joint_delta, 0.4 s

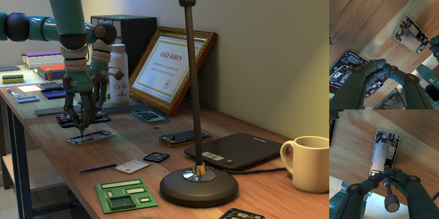R joints 139 45 -124 103 113 -51 130, 491 -82 56, 1 0 -100, 50 -87 1, 3, tips 0 -9 145, 12 9 146, -12 13 145. L joints 107 35 -73 60 -77 93 -91, 562 49 56, -29 -12 -95, -70 -65 29, 0, tips 0 6 145, 12 -4 146, -12 -3 146. Torso joints 382. Base. Camera 172 -1256 391, 43 87 -25, 90 -45 -2

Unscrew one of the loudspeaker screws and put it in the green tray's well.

R467523550510458465058497t500521489i500490496m500478490 L502501501502500501501500t500498499i500502499m500502500 T499 B500500500
